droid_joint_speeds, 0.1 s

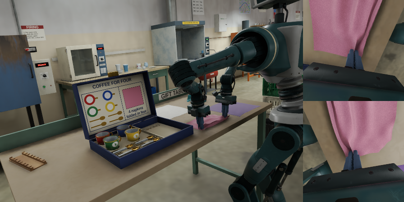R joints 83 13 -118 113 -111 59 18, 298 14 15, 0 13 -99, 100 -2 0, 3. L joints 67 68 -103 126 -115 63 -27, 303 238 15, -1 -13 -99, -100 2 1, 2. Torso joints 419. Base. Camera -376 1125 449, 75 -62 -24, -66 -75 -10

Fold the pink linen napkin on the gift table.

[0.00, 0.00, 0.00, 0.00, 0.00, 0.00, 0.00, 0.95, 0.00, 0.00, 0.00, 0.00, 0.00, 0.00, 0.00, 1.00, 0.000, 0.000, 0.000, 0.00]
